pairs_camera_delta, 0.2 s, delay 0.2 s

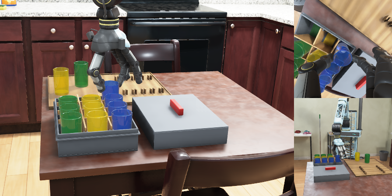R -115 -49 1223, -1 93 37, 71 -25 65, 48, tips 0 -38 176, 30 96 176, 0 34 178, -30 94 176. Camera 1247, 3 -94 -33

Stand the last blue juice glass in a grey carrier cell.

position x=-1 y=+20 z=+8 rotation rx=+0.0 ry=+0.0 rz=-0.2 grip=-15 thumb thumb_x=+0 thumb_y=+13 thumb_z=-3 index index_x=+0 index_y=+0 index_z=+0 middle middle_x=+0 middle_y=-20 middle_z=-6 ring ring_x=+0 ring_y=+0 ring_z=+0
